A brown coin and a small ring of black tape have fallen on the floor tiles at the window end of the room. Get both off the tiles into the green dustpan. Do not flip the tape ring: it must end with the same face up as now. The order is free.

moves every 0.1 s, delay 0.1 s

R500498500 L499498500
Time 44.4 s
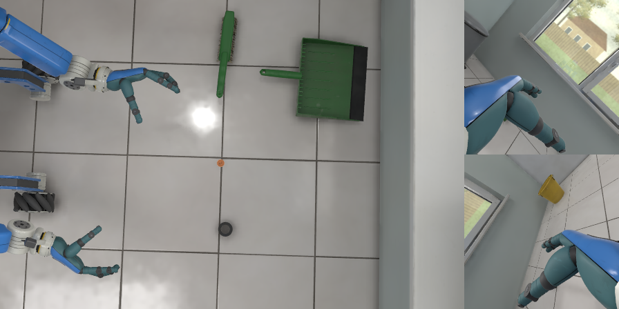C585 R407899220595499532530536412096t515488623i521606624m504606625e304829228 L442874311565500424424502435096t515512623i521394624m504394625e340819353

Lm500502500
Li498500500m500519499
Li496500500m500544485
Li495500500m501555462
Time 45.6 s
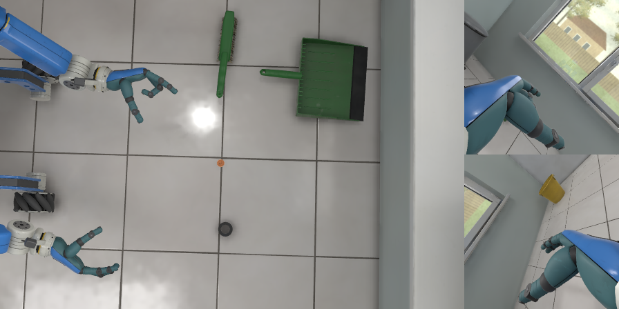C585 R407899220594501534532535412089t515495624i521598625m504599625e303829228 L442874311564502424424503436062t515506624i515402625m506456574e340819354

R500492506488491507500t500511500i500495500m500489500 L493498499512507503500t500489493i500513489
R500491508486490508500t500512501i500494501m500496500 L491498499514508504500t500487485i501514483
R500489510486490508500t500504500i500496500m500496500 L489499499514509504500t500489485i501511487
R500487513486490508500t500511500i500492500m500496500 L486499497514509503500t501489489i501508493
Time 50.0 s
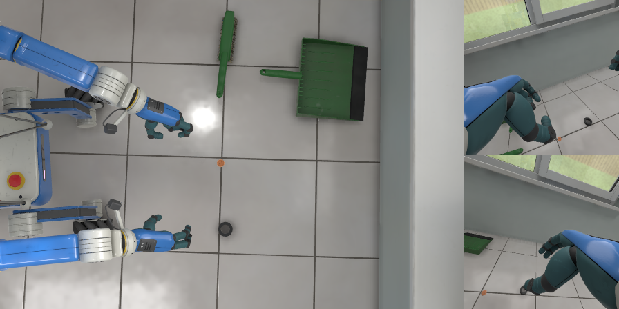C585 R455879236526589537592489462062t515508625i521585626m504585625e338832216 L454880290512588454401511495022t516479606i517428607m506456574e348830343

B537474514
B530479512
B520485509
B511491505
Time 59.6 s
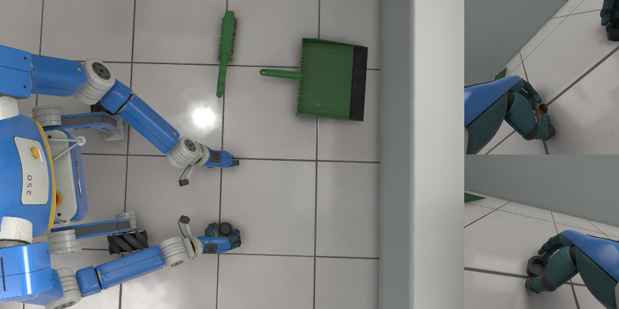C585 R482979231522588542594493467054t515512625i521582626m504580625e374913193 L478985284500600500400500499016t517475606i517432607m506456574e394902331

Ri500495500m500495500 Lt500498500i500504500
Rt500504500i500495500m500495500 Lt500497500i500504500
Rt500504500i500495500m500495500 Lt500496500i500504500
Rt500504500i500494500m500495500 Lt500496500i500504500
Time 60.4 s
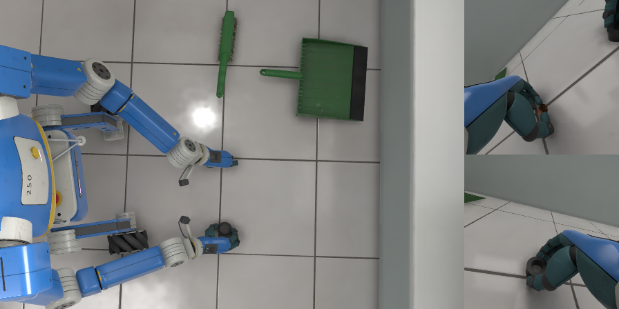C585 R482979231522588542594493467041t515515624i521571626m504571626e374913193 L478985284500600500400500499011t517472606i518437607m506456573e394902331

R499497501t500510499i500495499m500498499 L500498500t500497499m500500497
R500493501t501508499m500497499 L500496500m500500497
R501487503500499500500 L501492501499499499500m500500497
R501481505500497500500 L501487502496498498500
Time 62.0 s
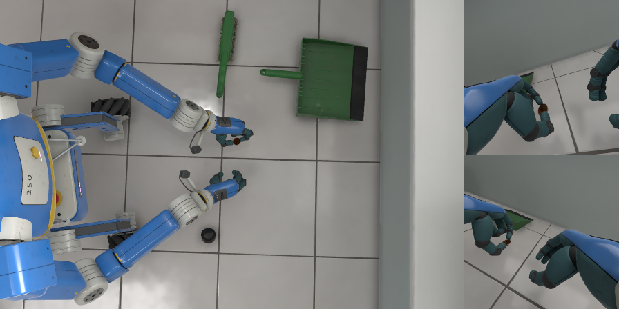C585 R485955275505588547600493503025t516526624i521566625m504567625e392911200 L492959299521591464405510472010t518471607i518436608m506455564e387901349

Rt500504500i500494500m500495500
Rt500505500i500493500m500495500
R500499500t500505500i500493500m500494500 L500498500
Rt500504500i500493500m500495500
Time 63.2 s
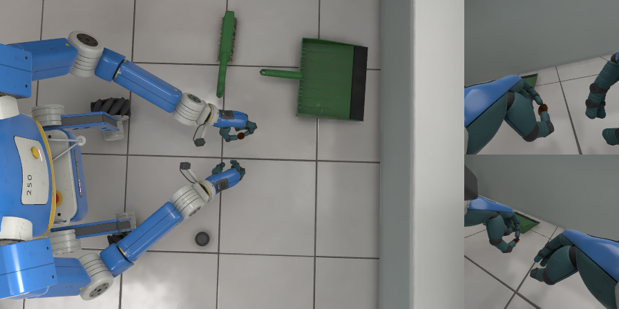C585 R485954279503588547600493506025t515526625i521565627m504566625e394911202 L495958301524589460406511468010t518471607i518436608m506455564e387901350

R485499462499506500500
R483500457500506500500
R483502455500506500500
R482504454500506500500
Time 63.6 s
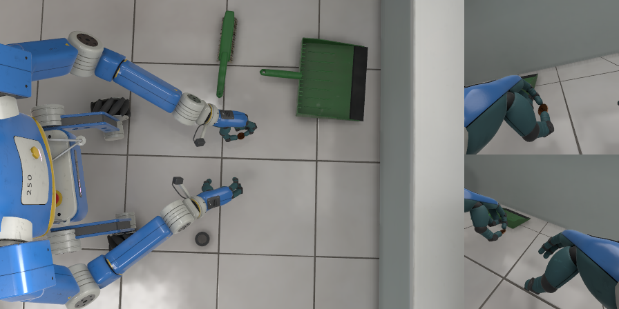C585 R479954265507589546600493498061t515509625i521585626m504585625e384912194 L495958301524589460406511468010t518471607i518436608m506455564e387901350

R482505454499506500500
R482507455499506500500
R483510456499507500500
R484514457499507500500e474493480
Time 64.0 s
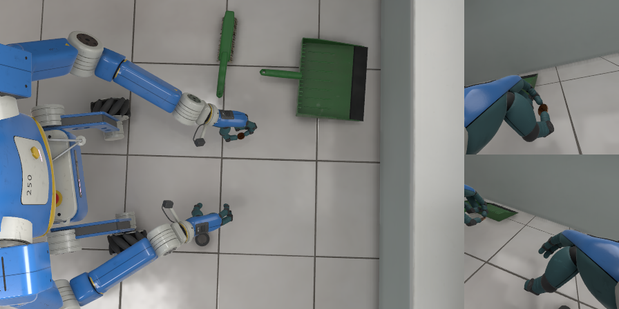C585 R472957246511589544599493489062t515508625i521585626m504585625e371911184 L495958301524589460406511468010t518471607i518436608m506455564e387901350

R485519460499506500500e477493484
R487523464500506500500
R489525473500506500500
R492526481499506500500
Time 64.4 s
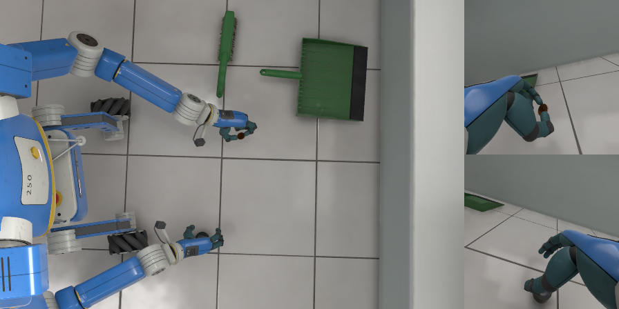C585 R467964230514589543598493481062t515508625i521585626m504585625e362909178 L495958302524589460406511468010t518471607i518436608m506455564e387901350

R495524488499506500500
R496521493499505500500
R498516497499504500500
R499511499
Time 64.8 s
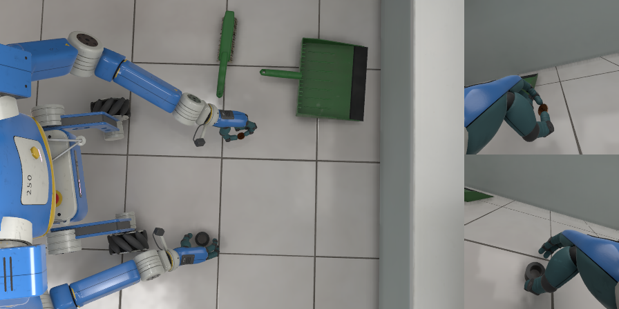C585 R464975223518590541596493473062t515508625i521585626m504585625e357910182 L495958301524589460406511468010t518471607i518436608m506455564e387901350

R500506500500502500500
hold
hold
hold
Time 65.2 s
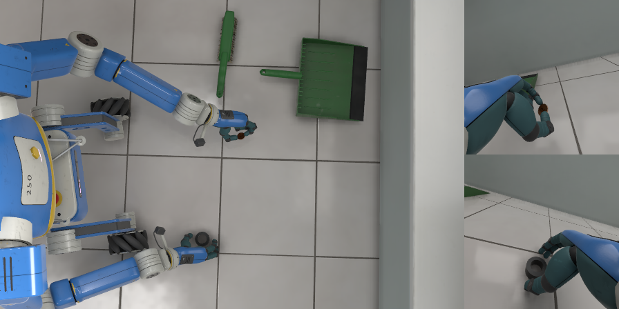C585 R464978223519590540595493470062t515508625i521585626m504585625e357911185 L495958301524589460406511468010t518471607i518436608m506455564e387901350

hold
hold
hold
R501498499
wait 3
R500502501t500505500i500495500m500495500
R499505502500500499500
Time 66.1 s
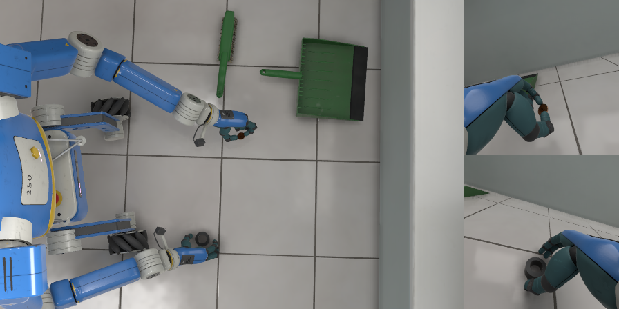C585 R464978223519590540595493470062t515508625i521585626m504585625e357911185 L495958301524589460406511468010t518471607i518436608m506455564e387901350

Rt500505500m500495500
R500500501t500504500i500495500m500495500
Rt500504500i500495500m500495500
Ri500495500m500495500
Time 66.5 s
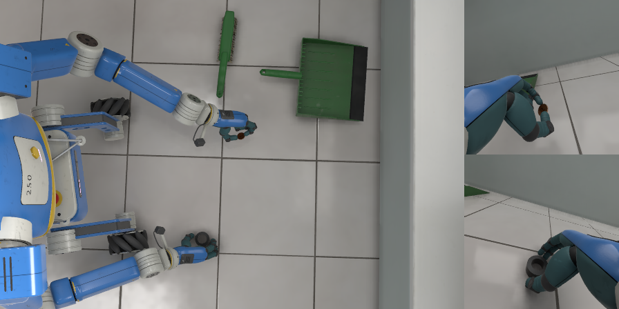C585 R464979223519590540595493470052t515512625i521580626m504579625e357911186 L495958301524589460406511468010t518471607i518436608m506455564e387901350

Rt500504500i500494500m500495500
Rt500504500i500494500m500495500
Rt500505500i500494500m500495500
Rt499500500i500499500m500495500
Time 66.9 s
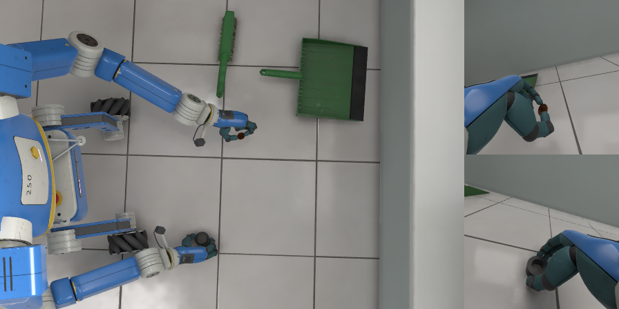C585 R464979224519590540595493470043t515516625i521573626m504574625e357911186 L495958301524589460406511468010t518471607i518436608m506455564e387901350

Rm500495500
Rm500495500
Rt500503499i500497499m500499499
R499498501t501508499i500495499m500499499
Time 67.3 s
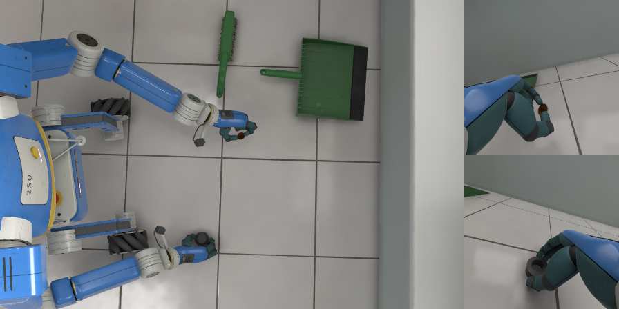C585 R465979224520590540595492470041t515515625i521572626m504570626e357911186 L495958301524589460406511468010t518471607i518436608m506455564e387901350

R499495502t501509499i500494499m500498499
R502490504500499500500t501507499i500496499
R504486508500497500500t500505500
R506484514500495500500
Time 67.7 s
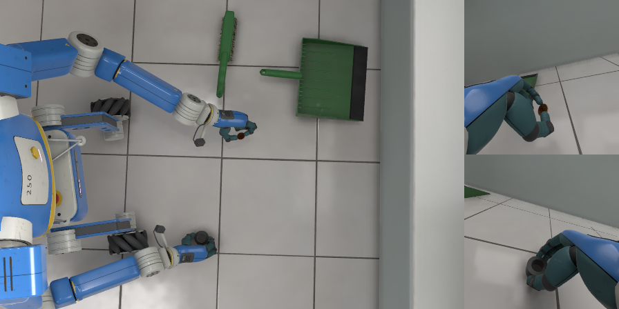C585 R464978224519590540595493471039t515516624i522571625m504570625e357911186 L495958301524589460406511468010t518471607i518436608m506455564e387901350

R508483520500493500500
R510483526500492500500t501506499m500499500
R513483532500492500500
R515483538500492500500
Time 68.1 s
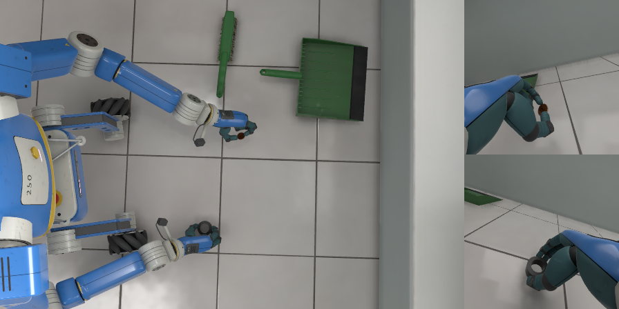C585 R468971234515590541598493480039t515516625i522570625m504570625e362911184 L495958301524589460406511468010t518471607i518436608m506455564e387901350

R517483544500492500500e530503510
R518484548500492500500e536501510
R520485552500492500500e541500513
R521485554500492500500e544497516
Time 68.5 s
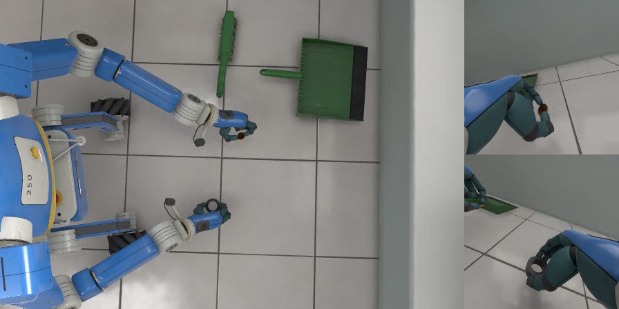C585 R475965252510590543599493491040t515516624i522571625m504570625e374912188 L495958301524589460406511468010t518471607i518436608m506455564e387901350

R520486553500493500500e542496521
R518488548500493500500t500506499m500498499e537495522
R516490542500492499500t500506500
R512492531500493499500
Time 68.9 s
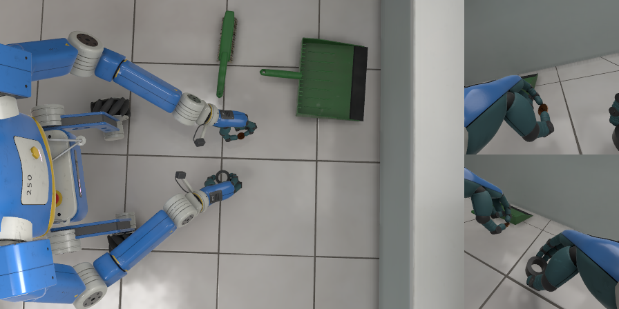C585 R482961272506590543600493502039t515516624i522571625m504570625e390911196 L495958301524589460406511468010t518471607i518436608m506455564e387901350

R509493522501494500500m500499500
R505496513501496500500
R502497505500498500500
R500498501
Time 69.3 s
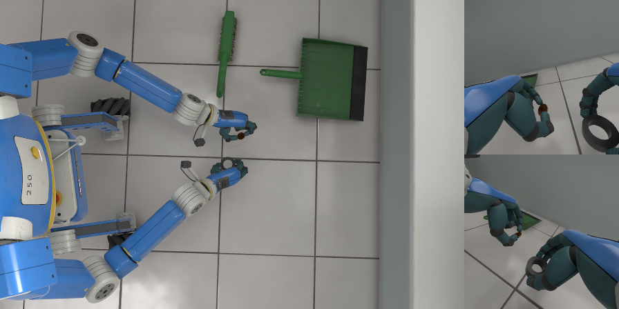C585 R485959281503590544599493509039t515516625i522571625m504570625e398909201 L495958301524589460406511468010t518471607i518436608m506455564e387901350

hold
hold
B501499501
B505495505
B510489511
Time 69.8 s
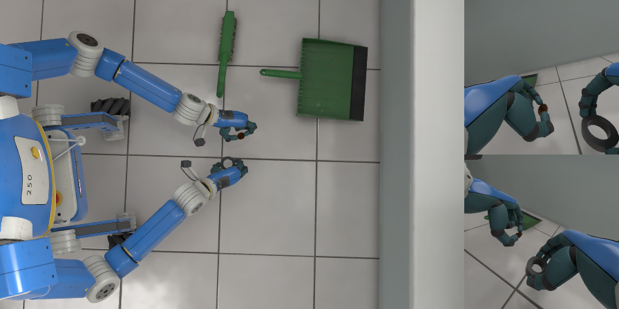C585 R485959281502590544599493509039t515516625i522571625m504570625e399909201 L495958302524589460406511468010t518471607i518436608m506455564e387901350

B516484517
B521479522
B526474528
R500499500 B530470533
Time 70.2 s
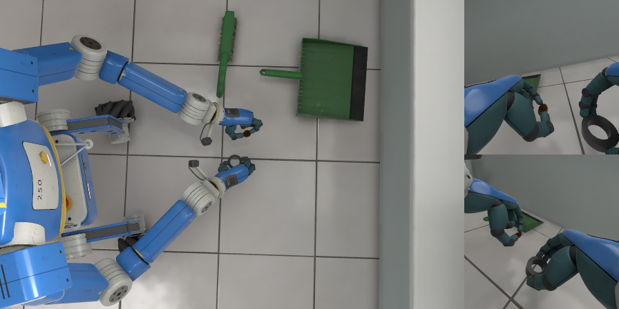C585 R490959282501590544599493513039t515516625i522571625m504570625e409909198 L499958303525589461407511464010t518471607i518436608m506455564e390901347

B534466537
B538463541
B542459545
B546456548
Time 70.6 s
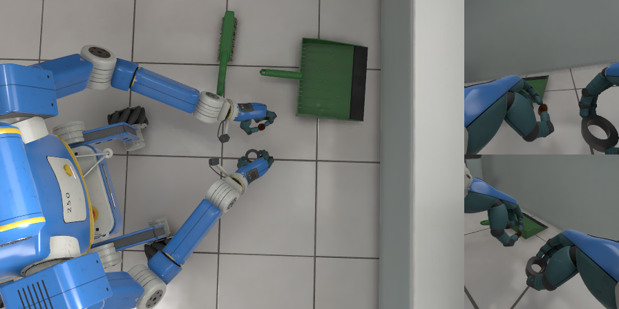C585 R506959287495590544597493525039t515516625i522571625m504570625e433909194 L512958309530589464412511453010t518471607i518436608m506455564e398901340

B547455549
B549453552
B550453553
B551452554
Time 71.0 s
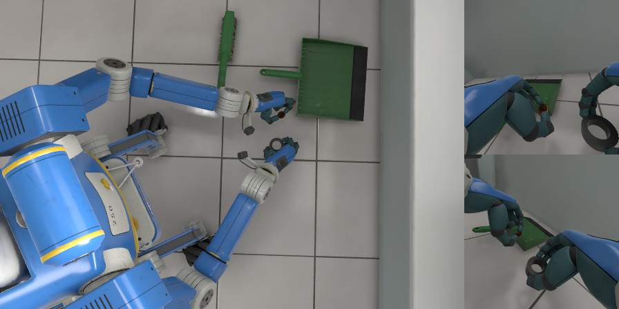C585 R524959296489590542592493540039t515516625i522571625m504570625e467909193 L527958319535589469421511440010t518471607i518436608m506455564e410901332

B551452554
B550453553
B549454551
B546455549
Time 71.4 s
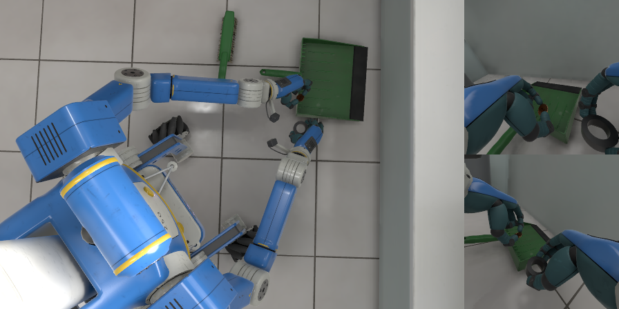C585 R542959310482590540584493554039t515516625i522571625m504570625e503909199 L541958333539589476432511428010t518471607i518436608m506455564e423901325

B544457547
B541460544
B538464541
B533468536
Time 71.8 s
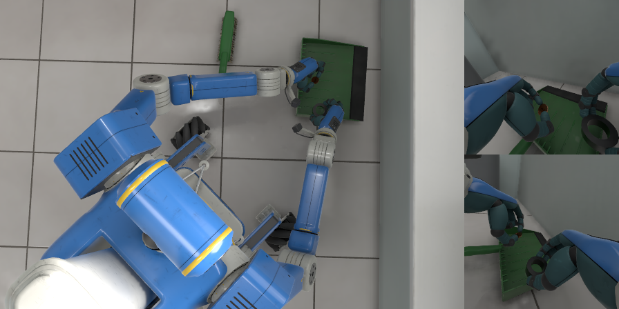C585 R555959322477590537576493565039t515516625i522571625m504570625e533909208 L551958344542589481442511419010t518471607i518436608m506455564e436901322

B529471531
B524475526
B519481521
B514486516
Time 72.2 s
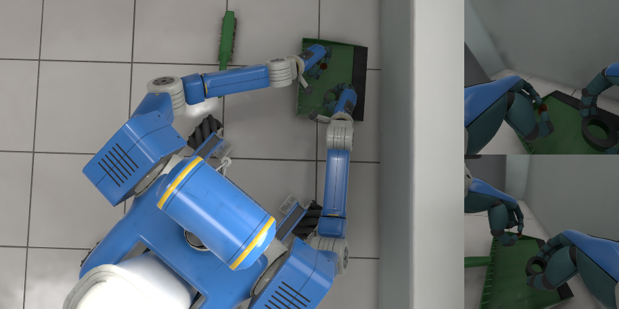C585 R564959333473590534569493572039t515516625i522571625m504570625e553909217 L557958355544589486451511414010t518471607i518436608m506455564e445901320

B509491510
B504496504
hold
hold
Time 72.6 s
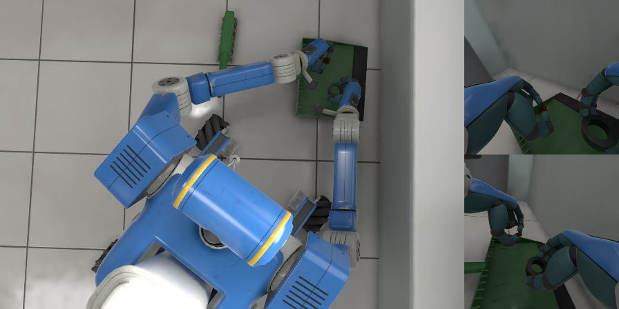C585 R567959338471590533565493575039t515516625i522571625m504570625e560909220 L560958359544589488454511412010t518471607i518436608m506455564e448901320

hold
hold
R498504502 L501506500501502502500
R497512503 L503516501501504505500
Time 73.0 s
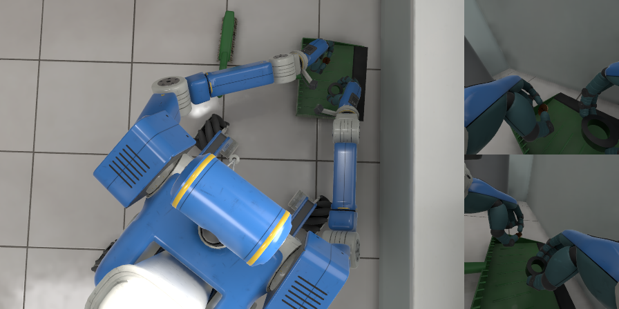C585 R567959338471590533566493575039t515516625i522571625m504570625e559909220 L559958359545589488454511412010t518471607i518436608m506455564e448901320

R495521505500499500500 L505527501501506508500
R495526506e499498512 L506534501502507509500
R496527505500499500500e504496512 L506536501502508510500
R497524503e503496511 L505532500502508510500
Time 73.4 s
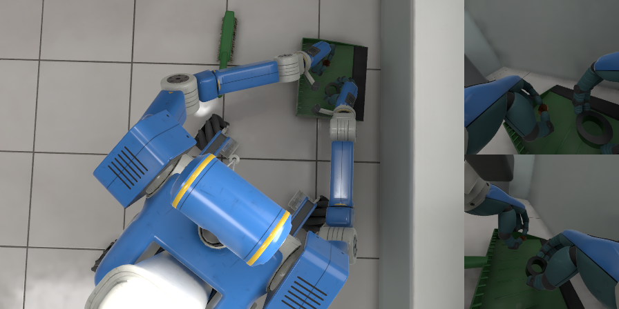C585 R565967339471590533565493576039t515516625i522571625m504570625e558909223 L561968360535593486447507416010t518471607i518436608m506455564e455899322

R499520501500499500500e499497509 L503525501502507510500
R499516501e498498508 L502520500502506509500
R500511500e500498506 L502514500501504506500
R500507500e502498505 L501509500501502503500
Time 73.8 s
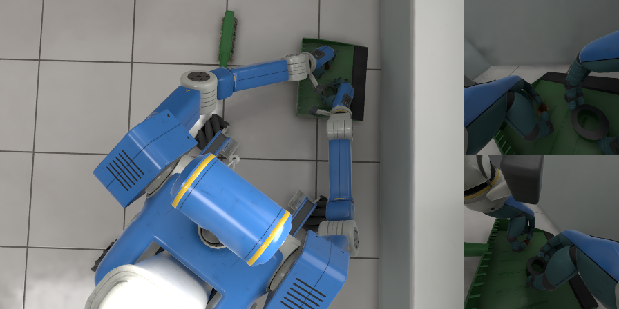C585 R565975340471590532564493577039t515516625i522571625m504570625e558907227 L562979360522596485439502421010t518471607i518436608m506455564e468895322

R500503500e502499503 L500504500
Rt502506499i499497500m500498499e501500501 L500500500
hold
hold
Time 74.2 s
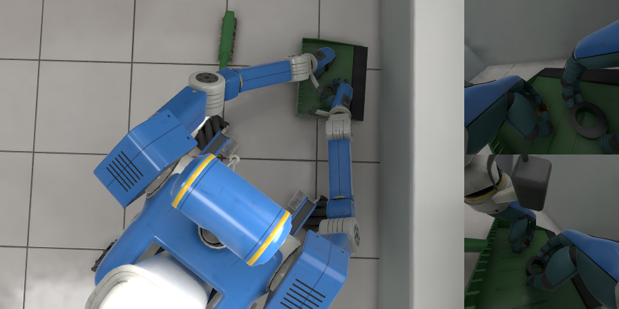C585 R564978341471590533564493577039t515516625i521571625m504570625e559907228 L562983360518597486437500423010t518471607i518436608m506455564e471894321

hold
Rt500503500i500498500m500499500 Lt500499500i500503499
Rt499500500i501500500m500500501 Lt499500500i500501500
Rt500498500i500502500m500502500 Lt500502500i500498500
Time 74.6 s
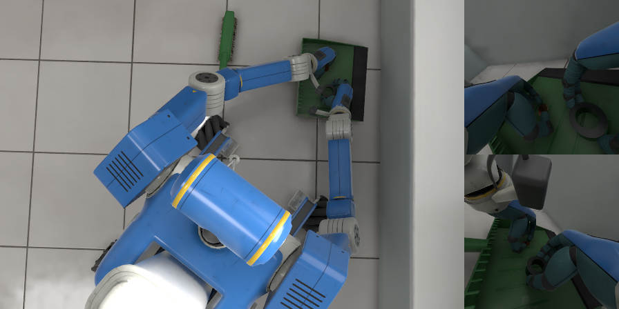C585 R564978340471590533564493577040t516516624i521571626m504570625e559907228 L562983360518597486437500423010t518471607i518437608m506455564e471894321

Rt500496500i500504500m500505500 Lt500504500i500495500
Rt500494500i500509500m500510500 Lt500504500i500494500m500500501
Rt499497500i500507500m500511500 Li499496500m500501505
Rt499501500m500509500 Lm500501507
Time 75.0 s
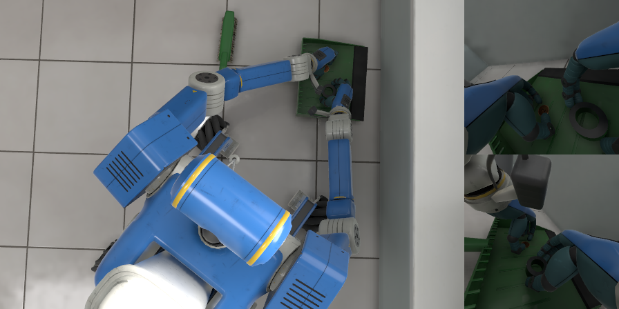C585 R565978340471590533564493577048t516512625i521576626m504575625e559907228 L562983360518597486437500423016t517475607i518432608m506455564e471894321

Rm500506500 Lt500500499m500501507
R500496500m500502500 L500495500m500500505
R500491500m500498500 L500490500m500500503
R500482499m500496500 L498481500500500499500m500500502
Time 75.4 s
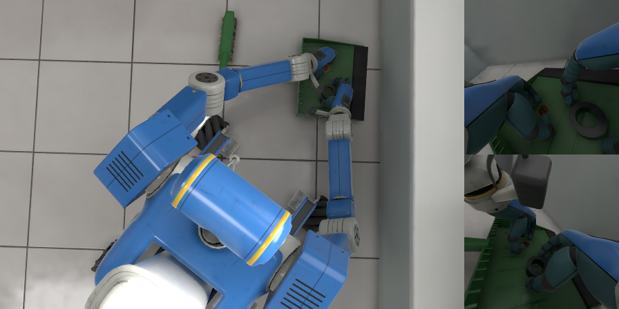C585 R564978340471590532564493577054t515513625i521580626m504584625e559907228 L562983360518597486437500423017t517475606i517431608m506457572e471894322

R499473499 L496472500499500496500
R498464496 L492463500497500493500
R498456493501499500500 L488456499496499490500
R496453488 L481454498496499489500e451498513
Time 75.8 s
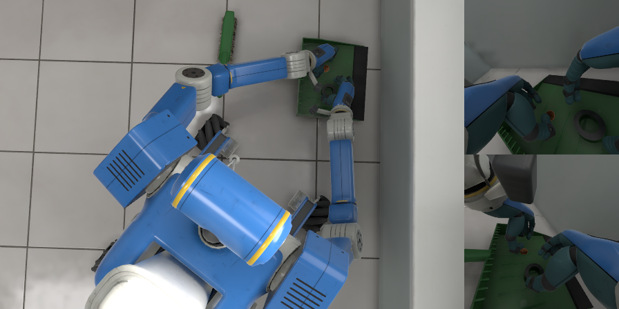C585 R564969340471590533564493576052t515513625i521580626m504581625e561907224 L561973360523596484437502423017t517475606i517431608m506457574e461895326

R495455484 L476457497496499489500e450497510
R494464484 L475466497497499490500e455497506
R495476486 L480477498497499490500e466499501
R496486491 L487488499497500493500e478500499
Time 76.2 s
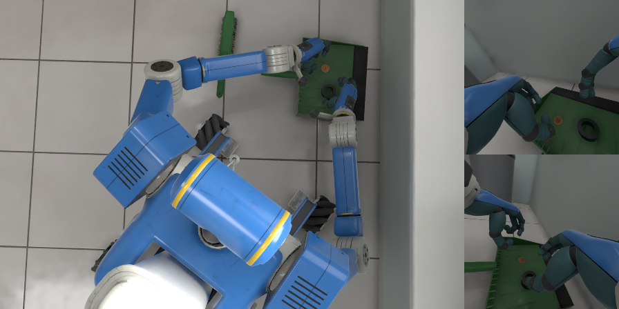C585 R563952334471590533564492577052t515513625i521580626m504580625e565907215 L553956359537591481439508421017t517475606i517431608m506457574e441894329

L494494500e491500499
L498498499500500499500e498500500
R500498500 Le500499500
hold
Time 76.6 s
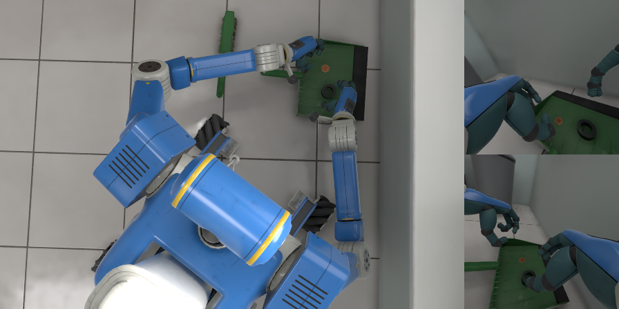C585 R562949332471590533564493577052t515513625i521580626m504580625e565907213 L550953358542588479440510421017t517475606i517431608m506457574e436894329

hold
hold
R500499500
hold
